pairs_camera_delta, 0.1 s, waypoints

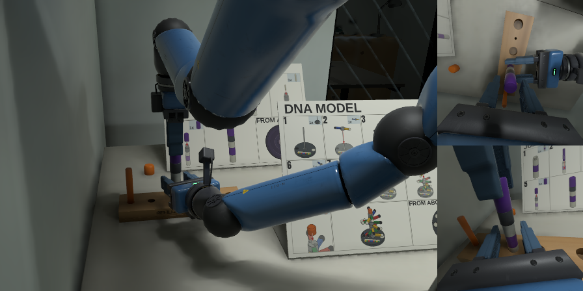R -94 79 905, -46 -19 87, 89 -15 44, 42. L -94 -1 876, -2 93 36, 19 35 -91, 42. Base. Camera 469, 2 -93 -36

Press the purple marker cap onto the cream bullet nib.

R: position x=+2 y=+0 z=-4 rotation rx=-0.4 ry=+0.3 rz=+0.5 | L: position x=+2 y=-2 z=-1 rotation rx=+0.3 ry=+0.8 rz=+0.3 | base forward=+0 left=+0 turn_left=+0.0
